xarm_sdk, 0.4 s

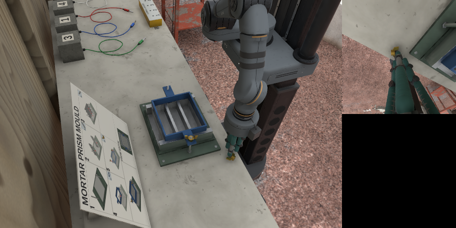R 276 335 26, 0 0 -100, 97 -23 0, 22. Base. Camera 670 805 894, -21 -61 -77, -95 31 1
arm.set_servo_cartesian([275.9, 335.5, 26.4, -179.9, 0.1, 77.0])
arm.set_gripper_position(145)
base.move(0.0, 0.0, 0.0)

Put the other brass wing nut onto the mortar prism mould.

arm.set_servo_cartesian([276.0, 335.9, 17.8, -179.8, 0.1, 76.9])
base.move(0.0, -0.1, 0.0)
